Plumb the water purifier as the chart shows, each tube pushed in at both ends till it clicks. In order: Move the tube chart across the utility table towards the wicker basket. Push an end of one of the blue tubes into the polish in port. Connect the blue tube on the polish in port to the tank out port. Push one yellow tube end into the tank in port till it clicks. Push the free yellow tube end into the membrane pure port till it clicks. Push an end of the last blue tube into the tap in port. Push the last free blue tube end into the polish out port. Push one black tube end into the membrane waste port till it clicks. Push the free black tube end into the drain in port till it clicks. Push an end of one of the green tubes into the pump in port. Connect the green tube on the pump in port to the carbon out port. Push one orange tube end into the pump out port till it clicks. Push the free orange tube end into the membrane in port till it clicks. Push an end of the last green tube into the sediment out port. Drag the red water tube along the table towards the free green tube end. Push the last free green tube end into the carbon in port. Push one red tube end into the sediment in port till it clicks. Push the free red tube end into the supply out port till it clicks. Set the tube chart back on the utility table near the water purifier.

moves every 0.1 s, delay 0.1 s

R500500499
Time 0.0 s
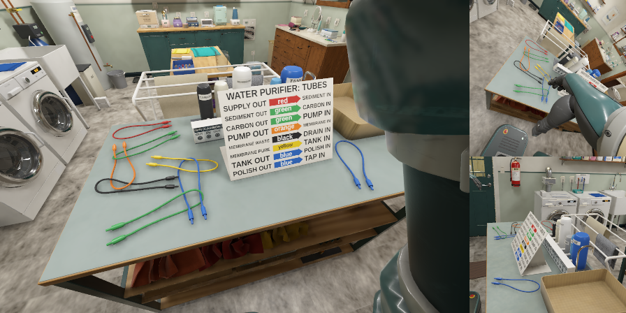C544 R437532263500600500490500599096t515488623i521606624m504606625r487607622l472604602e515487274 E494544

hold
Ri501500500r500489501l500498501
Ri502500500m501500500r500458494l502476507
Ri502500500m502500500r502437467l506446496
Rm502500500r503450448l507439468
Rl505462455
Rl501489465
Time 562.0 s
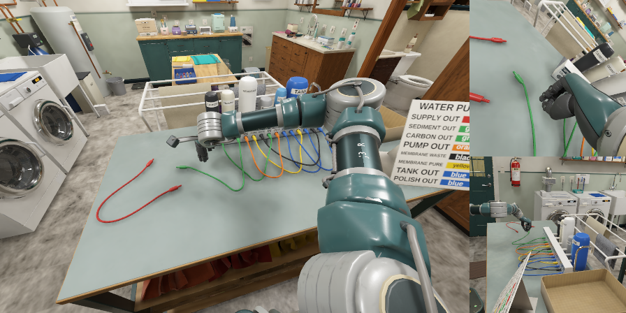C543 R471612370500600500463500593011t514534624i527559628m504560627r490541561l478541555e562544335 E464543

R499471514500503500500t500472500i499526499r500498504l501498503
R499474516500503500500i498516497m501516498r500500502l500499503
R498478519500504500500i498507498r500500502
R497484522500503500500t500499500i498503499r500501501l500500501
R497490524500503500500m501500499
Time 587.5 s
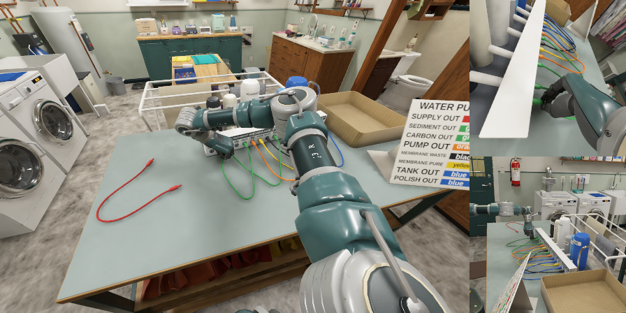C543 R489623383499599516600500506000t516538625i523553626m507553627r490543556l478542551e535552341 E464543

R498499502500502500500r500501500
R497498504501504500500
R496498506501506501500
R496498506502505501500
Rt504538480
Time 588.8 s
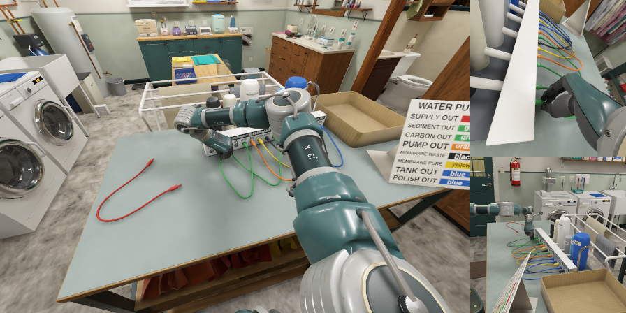C543 R488623384500599515600500497000t515538625i523554626m506553626r490543556l478542551e532554342 E464543

hold
R496497507
hold
hold
R497498507
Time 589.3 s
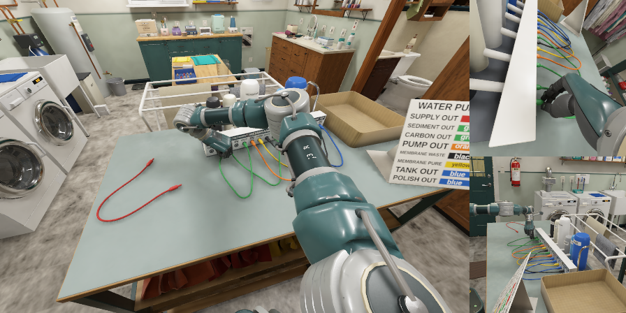C543 R488623385500599516600500496000t515538625i523554626m506553626r490543556l478542551e532554342 E464543

hold
R498499507
hold
hold
R497498507
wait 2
R497498507502502500500
R496498508
R496499508502502501500
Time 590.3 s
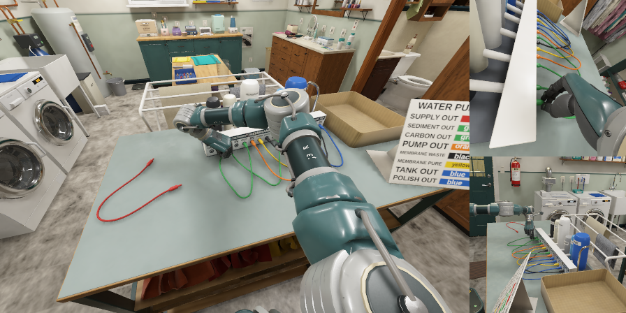C543 R488623385501599516600500495000t515539625i523554626m506553626r490543556l478542551e531554342 E464543

R496499508
hold
R496498508
hold
hold
hold
R497499508
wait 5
R496499508
R495499508
hold
hold
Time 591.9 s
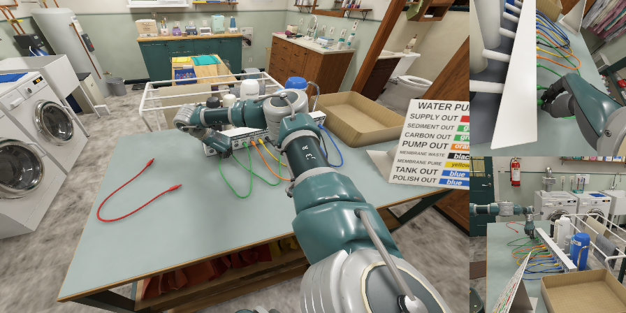C543 R487623385501599516600500494000t515539625i523554626m506553626r490543556l478542551e531554342 E464543

R495499508
hold
R495498507
R496498508
hold
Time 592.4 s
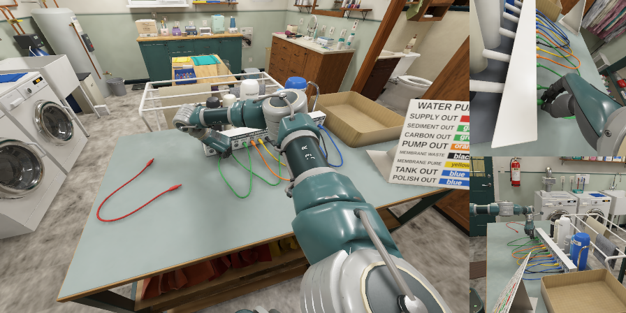C543 R487623385501599516600500494000t515539625i523554626m506553626r490543556l478542551e530554342 E464543

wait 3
R497500505
hold
hold
R499500503501495500500
R500500501500490500500
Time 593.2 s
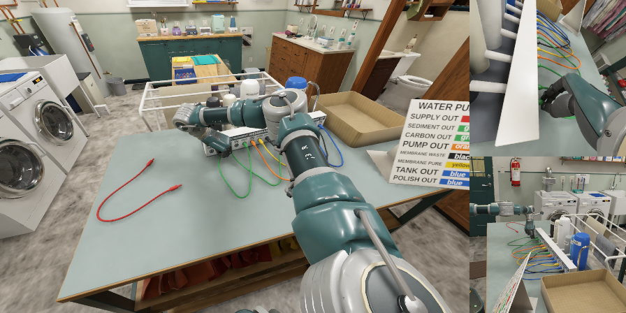C543 R487623385500599516600500496000t515538625i523554626m506553626r490543556l478542551e531553342 E464543

R501500499500489500500
R502500497500492499500e508494499
R501500497500496499500
hold
R500500498
